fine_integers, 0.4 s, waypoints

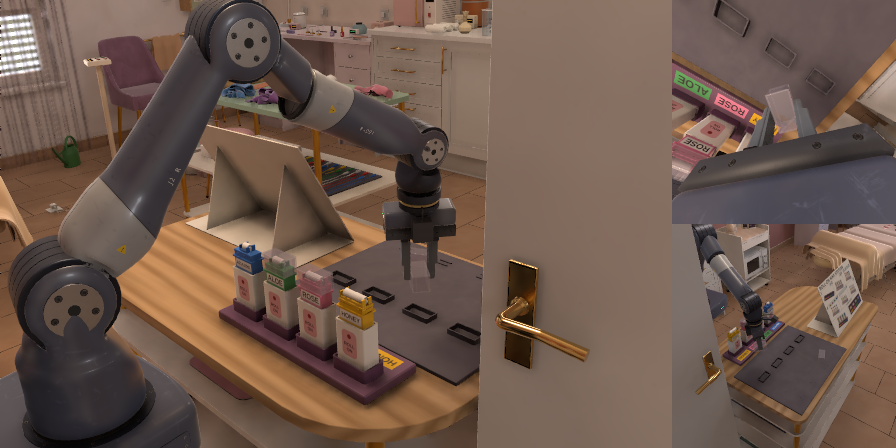R 584 -149 138, 7 6 -100, 69 -72 1, 29. Base. Camera -258 -742 647, 68 63 -38, 66 -75 -5
58355,-14894,13787,-28876,-11572,-1430,2912,0,0,0

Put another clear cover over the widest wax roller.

49036,-14334,19135,-25499,-17441,-1250,0,5,8,1
